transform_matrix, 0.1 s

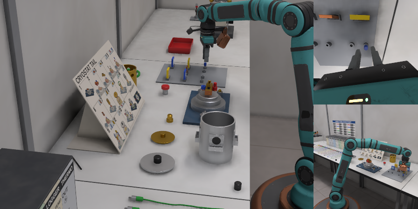R 347 -673 55, 0 0 -100, -10 -100 0, 30. Camera 953 1374 827, -16 -89 -44, -99 17 1
matrix: 0.995 -0.095 0.001 0.347 -0.095 -0.995 -0.001 -0.673 0.001 0.001 -1.000 0.055; gripper: 0.030

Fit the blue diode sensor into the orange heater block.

matrix: 0.995 -0.095 0.002 0.347 -0.096 -0.995 0.005 -0.674 0.001 -0.005 -1.000 0.035
